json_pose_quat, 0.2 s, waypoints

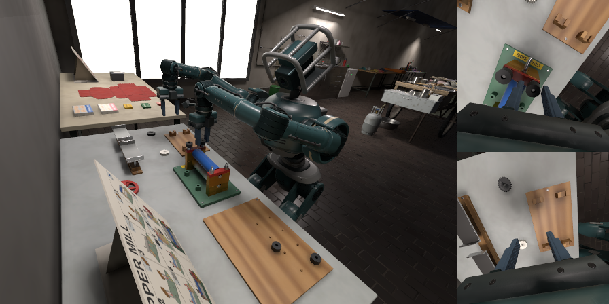R 427 -380 160, 0 -1 -100, -100 1 0, 55. L 398 -106 129, 0 -1 -100, -97 -25 1, 36. Base. Camera 790 593 522, -53 -70 -48, -82 56 11
{"right": {"position": [0.427, -0.380, 0.160], "rotation": [0.003, 0.703, -0.711, 0.002], "gripper": 0.055}, "left": {"position": [0.398, -0.106, 0.129], "rotation": [0.005, 0.789, -0.614, 0.002], "gripper": 0.036}, "base": [0.000, 0.000, 0.000]}

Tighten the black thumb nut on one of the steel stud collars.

{"right": {"position": [0.426, -0.380, 0.160]}, "left": {"rotation": [0.004, 0.920, -0.393, 0.003]}}
